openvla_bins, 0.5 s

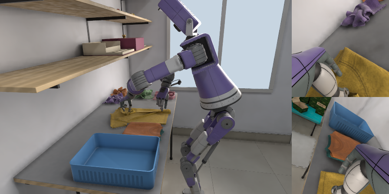R 118 74 1244, 4 95 32, -53 29 -80, 20, tips 15 22 124, 15 71 125, 6 43 74, -10 40 66. L -145 100 1419, 3 95 32, 88 13 -46, 17, tips 15 -24 124, 15 -70 126, 6 -43 74, -10 -40 66. Base. Camera 569, -3 -95 -32

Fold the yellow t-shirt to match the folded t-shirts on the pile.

129 137 126 128 116 124 53 128 128 128 128 128 128 128 128 128 128 128 128 116 140 96 128 128 128 46 128 128 128 128 128 128 128 128 128 128 128 128 128 128 128
